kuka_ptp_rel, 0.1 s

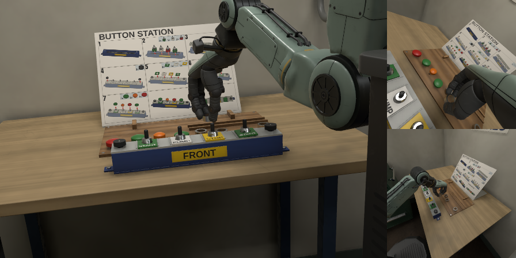R joints -11 2 113 4 -77 -8, 573 124 74, 1 -1 -100, 95 32 1, 22, tips 20 34 149, 30 74 150, 8 77 150, -13 49 70. Torso joints 746. Base. Camera -371 326 331, 94 -16 -29, -19 -98 -7

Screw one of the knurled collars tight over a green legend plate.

PTP_REL {A1 -2.18, A2 -0.05, A3 0.84, A4 0.60, A5 -0.90, A6 -0.90}
GRIP(7.5)
SET_ring({ring_x 0.0, ring_y 0.5, ring_z -1.0})
